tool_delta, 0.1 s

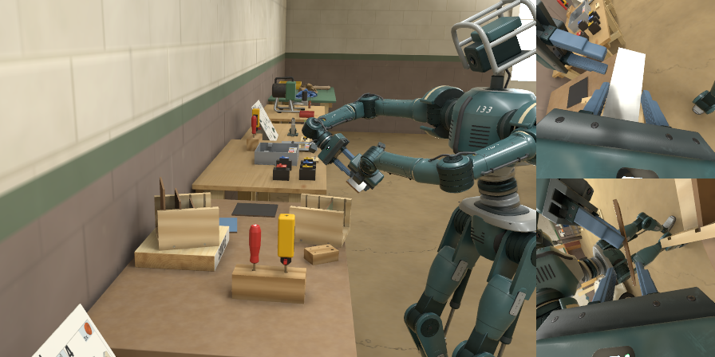R 301 452 1883, 66 59 -47, -52 81 27, 36. L 318 481 1814, -3 56 83, 71 60 -38, 56. Base. Camera 680, 0 25 97, 100 -1 0

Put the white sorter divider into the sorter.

R502507522500500500500 L500500500500500500495 B500500500
